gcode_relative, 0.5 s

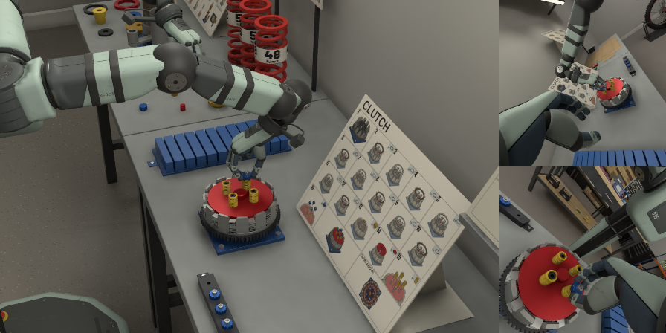R 520 -217 120, 0 0 -100, -96 27 0, 15, tips 12 27 104, 20 55 105, 5 54 105, -8 34 49. L 459 30 253, -5 -26 -97, -51 84 -20, 29, tips 13 -18 105, 20 -60 105, 5 -60 106, -8 -34 55. Base. Camera 95 -1469 1054, 27 78 -57, 94 -33 -1

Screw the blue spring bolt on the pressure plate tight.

T1 G91 G1 X-1.3 Y-1.0 Z-0.2 A-0.2 B0.0 C-62.2 S0.0
T1 M100 (thumb) 1.1 -0.1 0.0
T1 M100 (ring) 0.0 0.5 -1.2
T2 G91 G1 X-0.1 Y-0.3 Z0.1 A0.0 B0.0 C0.0 S29.0
